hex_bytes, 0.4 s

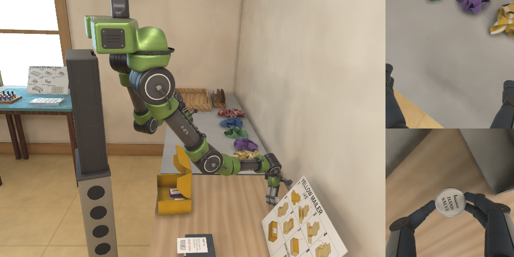R 421 855 1169, 9 99 -5, -53 0 -85, 50, tips 0 -33 145, 12 34 146, -12 33 147. L 25 742 1737, 37 88 30, 50 9 -86, 126, tips 0 103 127, 12 -100 130, -12 -103 128. Base. Camera 1739, 1 39 92, 100 -3 0

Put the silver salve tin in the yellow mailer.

6A48C572E7E47F17FDB93800800800800800800800800800803802804800800800000800800800800800800800800800800800800
